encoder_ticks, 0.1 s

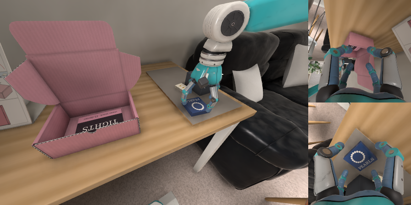R joints 47 71 -65 125 70 -79 74, 344 -307 813, -1 -1 -100, 98 -18 -1, 95, tips 0 -54 123, 54 0 123, 0 54 124, -54 0 123. L joints 14 64 -15 124 86 -66 -74, 389 260 906, 25 -60 -76, 46 76 -45, 50, tips 0 32 123, 31 0 123, 0 -32 123, -32 0 123. Torso joints 433. Base. Head -26 39. Camera 153 -38 1036, 69 -34 -63, -44 -90 0
2584,2854,1310,3465,2846,1149,2894,95,0,-54,123,54,0,123,0,54,124,-54,0,123,2204,2779,1882,3462,3027,1300,1211,50,0,32,123,31,0,123,0,-32,123,-32,0,123,433,0,0,2048,1749,2496

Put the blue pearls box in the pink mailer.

2557,2845,1297,3403,2822,1189,2843,95,0,-55,124,54,0,123,0,55,124,-54,0,123,2204,2779,1882,3462,3027,1300,1211,50,0,32,123,32,0,123,0,-31,123,-31,0,123,433,0,0,2048,1751,2496
